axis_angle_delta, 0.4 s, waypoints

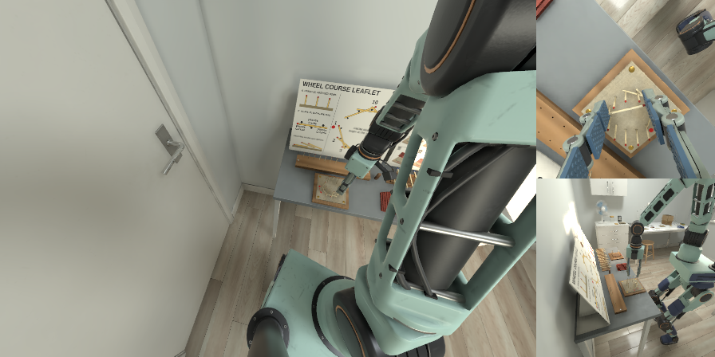R 410 78 89, 0 0 -100, -97 25 0, 46. Camera -19 168 650, 48 26 -84, 47 -88 0

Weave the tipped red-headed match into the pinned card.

position: -0.1 -0.2 -0.7; rotation: -0.80 0.50 0.33 0.5; gripper: 4.1
